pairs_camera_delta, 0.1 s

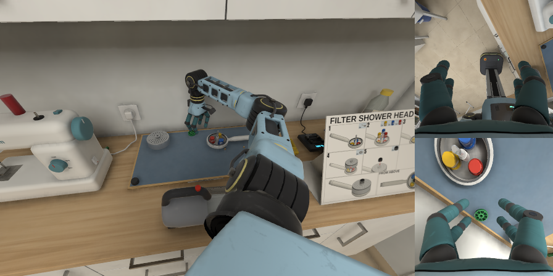R -43 -53 761, -1 77 64, -61 50 -61, 48, tips 19 -32 131, 19 32 131, -19 32 131, -19 -32 131. L -483 87 53, 0 77 64, 44 -58 69, 112, tips 19 66 131, 19 -66 131, -19 -66 131, -19 66 131. Base. Head -64 40. Camera 532, 0 -77 -64

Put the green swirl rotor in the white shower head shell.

R: position x=-11 y=+1 z=+6 rotation rx=-0.1 ry=+10.4 rz=+8.6 grip=-1 thumb thumb_x=+0 thumb_y=+0 thumb_z=+0 index index_x=+0 index_y=+0 index_z=+0 middle middle_x=+0 middle_y=+0 middle_z=+0 ring ring_x=+0 ring_y=+0 ring_z=+0 | L: position x=-1 y=+1 z=+0 rotation rx=+0.1 ry=+0.0 rz=+0.0 | base forward=+0 left=+0 turn_left=+0.0 | head pan=+0.1 tilt=+0.0
